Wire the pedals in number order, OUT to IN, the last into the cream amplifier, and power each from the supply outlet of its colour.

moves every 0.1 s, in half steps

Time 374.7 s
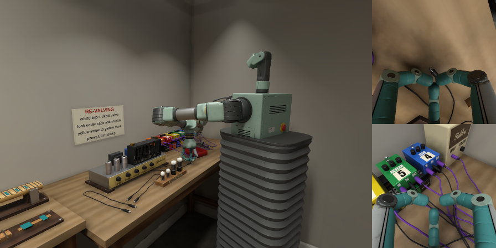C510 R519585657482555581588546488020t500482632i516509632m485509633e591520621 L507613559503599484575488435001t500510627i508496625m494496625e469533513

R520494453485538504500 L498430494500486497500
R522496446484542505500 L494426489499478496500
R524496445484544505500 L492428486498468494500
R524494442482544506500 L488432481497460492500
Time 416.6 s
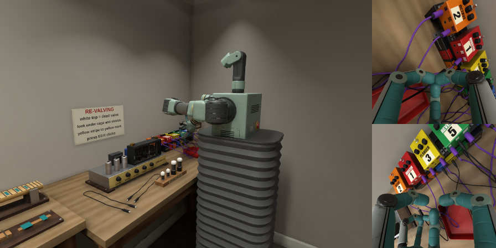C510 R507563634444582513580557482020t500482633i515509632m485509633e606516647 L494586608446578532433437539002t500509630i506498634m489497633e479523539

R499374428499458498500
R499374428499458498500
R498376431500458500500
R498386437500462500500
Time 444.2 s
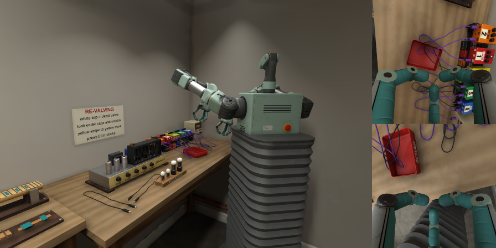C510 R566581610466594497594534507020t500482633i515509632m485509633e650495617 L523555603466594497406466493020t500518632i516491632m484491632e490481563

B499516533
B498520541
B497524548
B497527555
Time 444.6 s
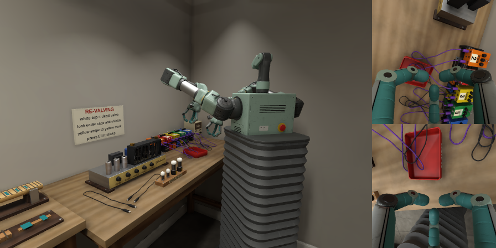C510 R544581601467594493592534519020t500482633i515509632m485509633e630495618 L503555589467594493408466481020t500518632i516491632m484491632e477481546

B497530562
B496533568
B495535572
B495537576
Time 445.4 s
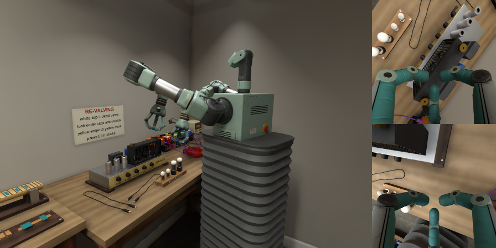C510 R484581550473594479575534557020t500482633i515509632m485509633e555495604 L451556520473594479425466443020t500518632i516491632m484491632e448481474

B494541584
B494540583
B495540581
B495538579
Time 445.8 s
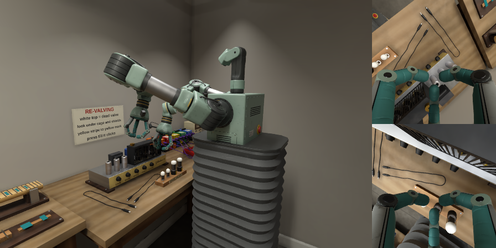C510 R462581512479594473558534574020t500482633i515509632m485509633e518495582 L438555476479594473442466426020t500518632i516491632m484491632e446481429

B495536575
B496534570
B497532564
B497529559
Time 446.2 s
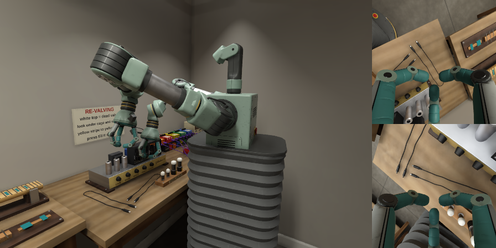C510 R452581477485594470542534584020t500482633i515509632m485509633e491495556 L435555437485594470458466416020t500518632i516491632m484491632e453481392

B497525552
B497522545
B498518537
B499514530
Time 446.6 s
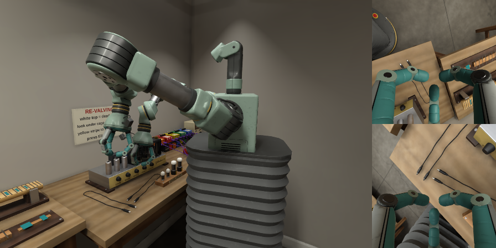C510 R449581455489594468531534589020t500482633i515509632m485509633e477495537 L438555413489594468469466411020t500518632i516491632m484491632e461481369

B499510521
B499506512
hold
hold
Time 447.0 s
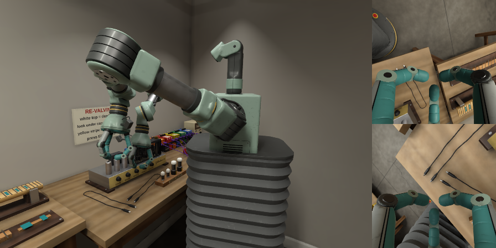C510 R449581450490594468528534590020t500482633i515509632m485509633e474495530 L439555407490594468471466410020t500518632i516491632m484491632e465481362

hold
hold
hold
R505506504 L505510494
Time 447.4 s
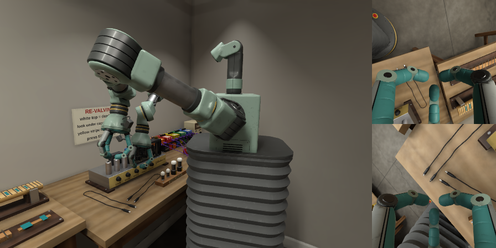C510 R449581450490594468529534590020t500482633i515509632m485509633e474495530 L439555407490594467471466410020t500518632i516491632m484491632e465481362

R507516512 L510524490
R511532524 L516548481
R511546532 L521572472
R514562535 L527598460
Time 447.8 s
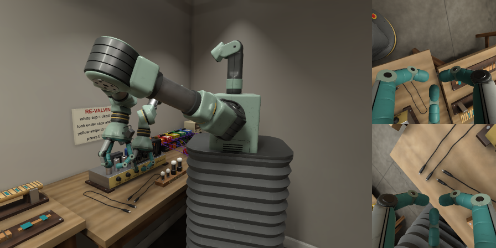C510 R450586454490594468529534590020t500482633i515509632m485509633e473498533 L441564404490594467471466411020t500518632i516491632m484491632e464485359

R514570535500498500500 L532614453500498500500
R512566529 L532614453
R510556523e495542514 L530602457
R508540514 L523578468
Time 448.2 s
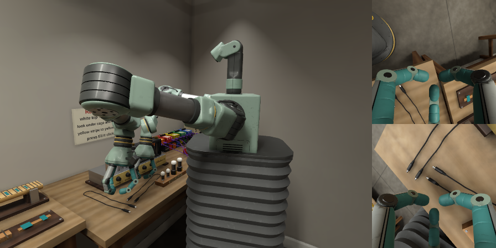C510 R451597458490594467528534590020t500482633i515509632m485509633e473506536 L446582396490594467472466410020t500518632i516491632m484491632e463498353

R506528508 L518554477e502556476
L512530489e501540484
hold
L504502499
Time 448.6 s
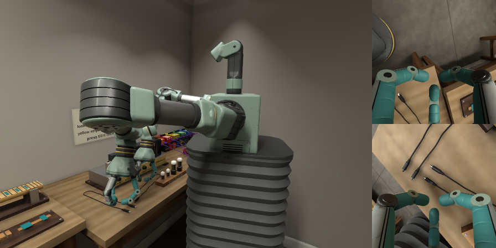C510 R451600458490594468528534590020t500482633i515509632m485509633e472509536 L447588394490594467472466410020t500518632i516491632m484491632e463505350

L503498500
hold
hold
R501510492
R498524484500498500500
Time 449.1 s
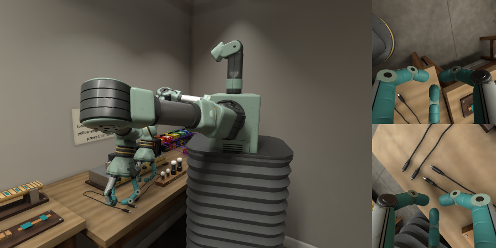C510 R451601458490594468528534590020t500482633i515509632m485509633e472509536 L447588394490594467472466410020t500518632i516491632m484491632e464506349

R494546469500496500500
R491562462
R492570463498496501500
R494566472
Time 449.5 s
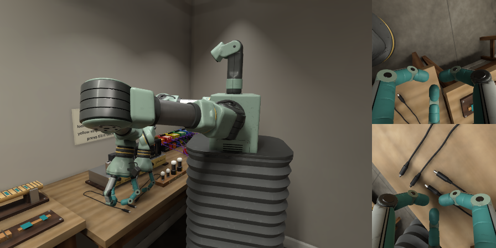C510 R450611452491594467526534590020t500482633i515509632m485509633e470517530 L447588394490594467472466410020t500518632i516491632m484491632e464506349

R499554486
R501542494
R503528500
R503516500t500504500i497498501m503498500
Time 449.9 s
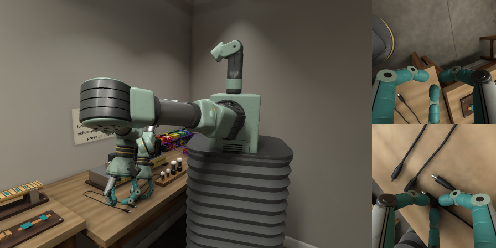C510 R449617450491594466525535590019t500483632i515509632m485509633e469524528 L447588394490594467472466410020t500518632i516491632m484491632e464506349

R501510502t500502499i498499499m503498498
R498508504t500504499i495497497m505497497
R498508507t500506497i493496494m507496494
R498506507t500506498i493496495m507496495
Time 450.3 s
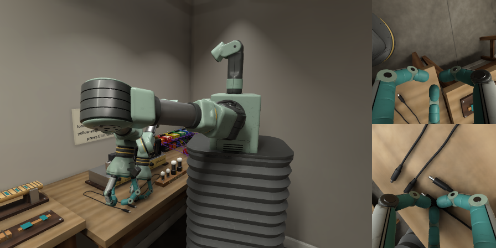C510 R448618450490594466525535590009t500487629i512507630m490506629e469525528 L447588394490594467472466410020t500518632i516491632m484491632e464506349

R500506507502500499500t500504500i495497497m504498498
Ri495497497m504498498
Rt500502502i495497497m505498498
R502504503i494498496
Rt500502502m506498497
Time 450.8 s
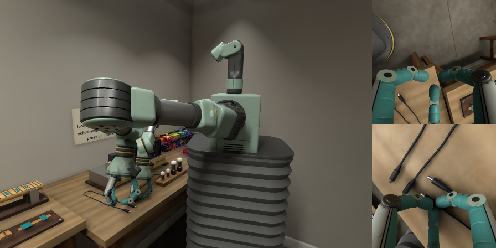C510 R448618450491594467525535590006t500490627i511506631m490505630e469525528 L447588394490594467472466410020t500518632i516491632m484491632e463506349

hold
hold
R502498503t500504500i490495493m510495493
R502492503i489494492
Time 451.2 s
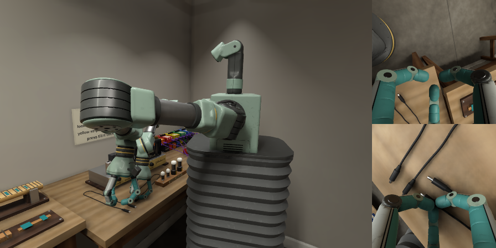C510 R448618451491594467525534590004t500492627i511505631m490504630e469525528 L447588394490594467472466410020t500518632i516491632m484491632e463506349

R502484503t500505500m511495492
R502474503t500504500i487494491m513494491
R504468502t500505499i486493489m514494490
R504464502
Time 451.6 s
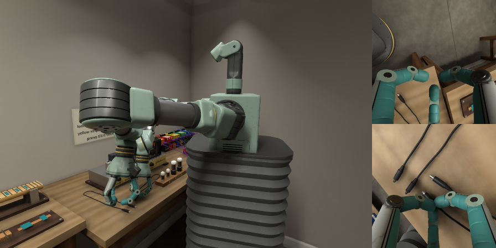C510 R448614451491594467525534590002t500494627i510504631m490504631e469523528 L447588394490594467472466410020t500518632i516491632m484491632e464506349

R505452504m514494489e501460502
R506436511 L502496503
R510416520 L502498513
R514400535 L502498529
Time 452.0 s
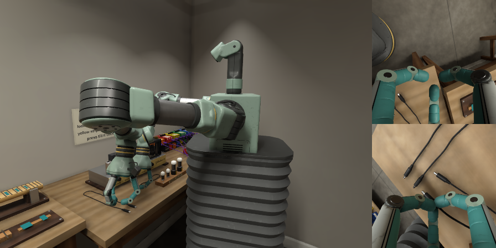C510 R449604452491594467525534591002t500494627i510504631m490504631e470515530 L447588395490594467472466410020t500518632i516491632m484491632e463505350

R520392553 L501500554
R527392570 L497500580
R533404588 L496500605
R538418601e556438598 L495502624
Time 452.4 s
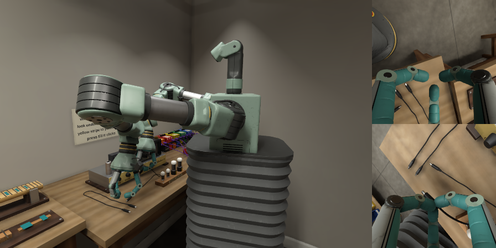C510 R452588464491594467525534590002t500494627i510504631m490504631e475502542 L446589407490594467472466410020t500518632i516491632m484491632e456503361

R542436613e564458609 L494502635501500502500
R544452619e570490620 L494502642
R546468625e578512627 L494502642
R549480628e588522627 L495504644
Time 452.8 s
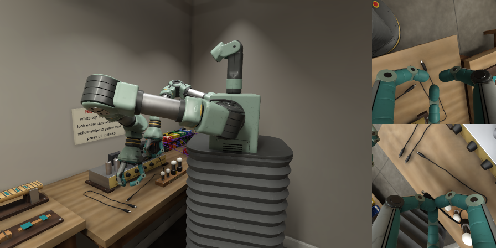C510 R459580483491594467525535590002t500494627i510504631m490504631e487497561 L444589430490594467473466410020t500518632i516491632m484491632e447502384

R550486633e598540627 L494506642500498500500
R550490630 L496510638
R544490619e602552603 L495518626
R538492601e593572588 L497528610
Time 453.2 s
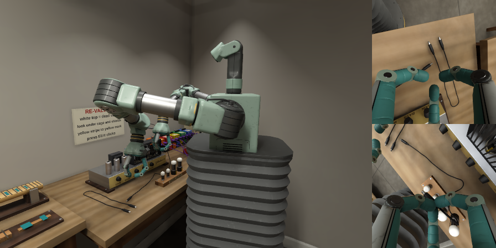C510 R466578504491594467525535590002t500494627i510504631m490504631e503503581 L443592452490594466473465410020t500518632i516491632m484491632e444503407

R529494576e576578568 L497538582
R522496553e554572545 L498540557
R513496530e531546524 L498536531
L500526513
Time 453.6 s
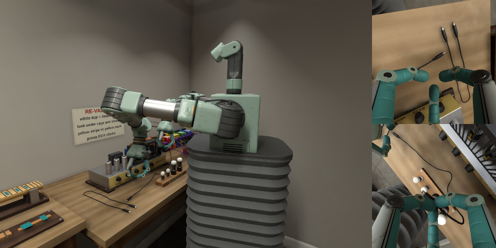C510 R469578514491594467525535590002t500494627i510504631m490504631e514514590 L442598462490594467473465410020t500518632i516491632m484491632e444509419

L501516502
hold
hold
L502498499
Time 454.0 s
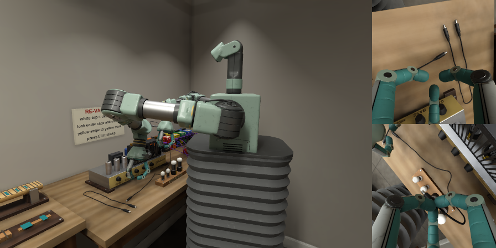C510 R470578514491594467525534590002t500494627i510504631m490504631e515515591 L442600462490594467473465410020t500518632i516491632m484491632e444511420

hold
hold
hold
hold
R500498493 L500498493
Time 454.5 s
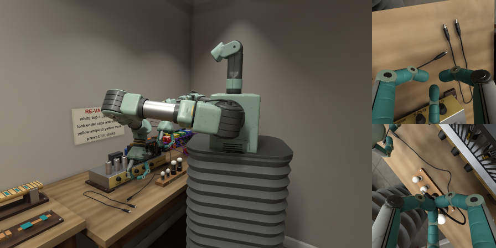C510 R470578514491594467525534590002t500494627i510504631m490504631e515515591 L442600463490594467473465410020t500518632i516491632m484491632e444511420

R501498492
hold
hold
hold
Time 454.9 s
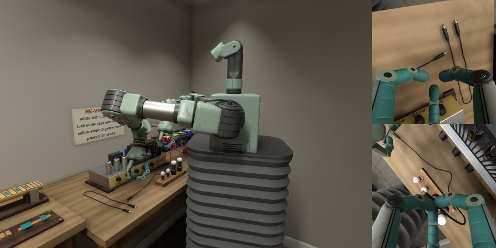C510 R469578513491594467525534590002t500494627i510504631m490504631e514515590 L442600462490594467473466410020t500518632i516491632m484491632e444511419

L499510488500502500500
L498524477500504500500
L494546459500508500500
L492560449501512502500
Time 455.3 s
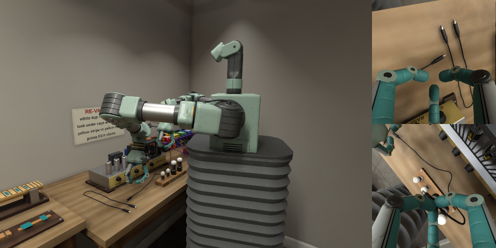C510 R470578513491594467525534590002t500494627i510504631m490504631e514515590 L441605458489594467471465411020t500518632i516491632m484491632e443514417

L491568452
L494566462501508502500
L498556477
L500544490
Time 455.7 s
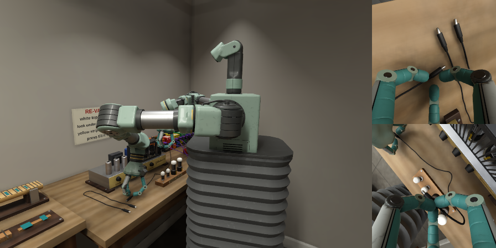C510 R469578513491594467525534590002t500494627i510504631m490504631e514515590 L440615453487594468467465412020t500518632i516491632m484491632e443523412

L502528496
L502516499
L502508499
hold
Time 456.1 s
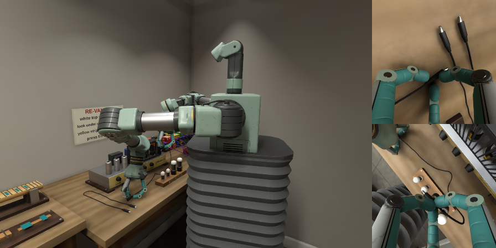C510 R470578513491594467525534590002t500494627i510504631m490504631e514515590 L440618453487594468467465412020t500518631i516491632m484491632e443525412

Lt500497502i496502501m504502501
hold
Lt500497502m504502501
Lt500498502i496502500m505502500
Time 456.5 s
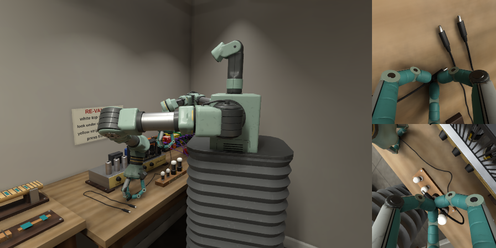C510 R470578513491594467525534590002t500494627i510504631m490504631e514515590 L440618453487594468467465412012t500515631i512493633m488493633e443525412

Lt500498502i495502500m505502500
Li498501500m505502500
Li500499500m505503500
Lt500498502m505503499
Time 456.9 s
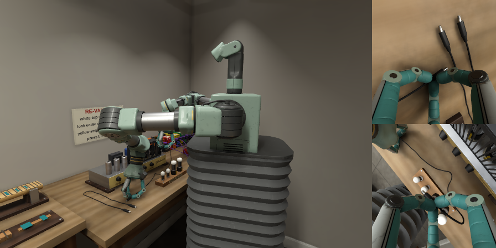C510 R470578513491594467525534590002t500494627i510504631m490504631e514515590 L440617453487594468467465412007t500514630i511494633m493496634e443525412

Lm500500499
hold
Lt500498502
hold
Lt500501503
Lt500502501i496502497m503502497
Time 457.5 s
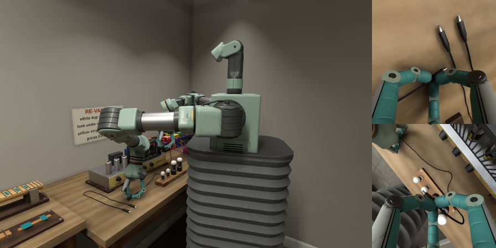C510 R470578513491594467525534590002t500494627i510504631m490504631e514515590 L440617453487594468467465412007t500511630i512493633m492495633e443525412

Lt500501501i494503496m505503497
Lt500500501m505503496
Lt500499501i494503496m506503496
Lt500498501i493503496
Lm507504495
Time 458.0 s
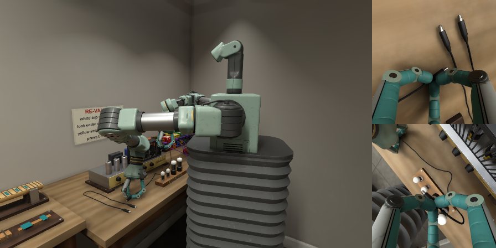C510 R470578513491594467525534590002t500494627i510504631m490504631e514515590 L440618453487594468467465412005t500512628i511495632m492497632e443526412

Lt500497501i492504495m508504495
hold
Lt500498501i491504494m509504494
hold
Lt500498501i489504493m511505492
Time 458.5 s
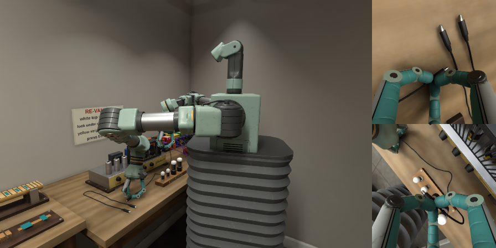C510 R470578513491594467525534590002t500494627i510504631m490504631e514515590 L440618453487594468467465412004t500510628i511496632m492497632e443526412

L504498495t500497500i489505492m511505491
L504492495i488505491m512505490
L504482495t500497500
R502496496 L502474496t500497500i487506490m513506489
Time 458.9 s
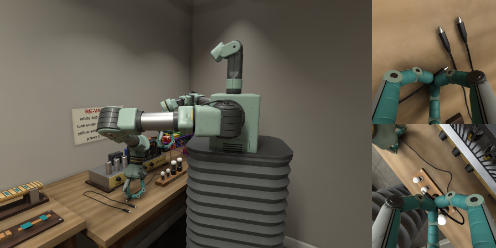C510 R469578513491594467525534590002t500494627i510504631m490504631e514515590 L440617453487594468467465412003t500509628i510496632m492497632e443525412

R508486494 L502468499t500496499i487506489m514506488
R513474490500502500500 L502466499i486507489m515507488
R519454486498508501500 L503454498500502500500e500476490
R522434479498512501500 L506436495t500495498i485507487m516507486e500460487
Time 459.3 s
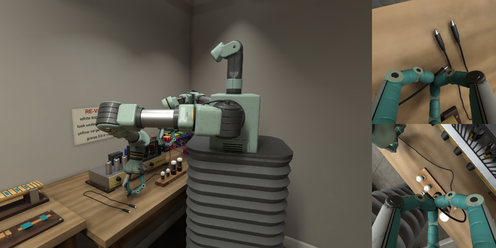C510 R471574512490594467527535590002t500494627i510504631m490504631e514513590 L440611453487594468467466412002t500509628i510497632m492498632e443521411

R518410474497520502500 L510412493499506498500
R509390468494526502500 L513392490497508500500t500494497i484506487m517508486
R496378468492534503500 L516376488497510500500
R480374470492538503500 L521368484497512502500
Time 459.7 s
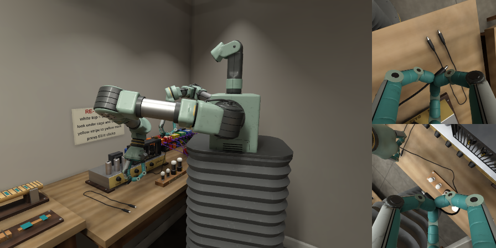C510 R472557508483592466540538583002t500494627i510504631m490504631e516502589 L442594451486594468463465414001t500508628i510497632m492498633e443509409

R467372470491542504500e500412470 L522364483497514502500
R457372470491544504500 L520364483494516502500t500494497
R452374466492546506500 L510370480494520502500
R446376465493548508500 L498378474492524503500
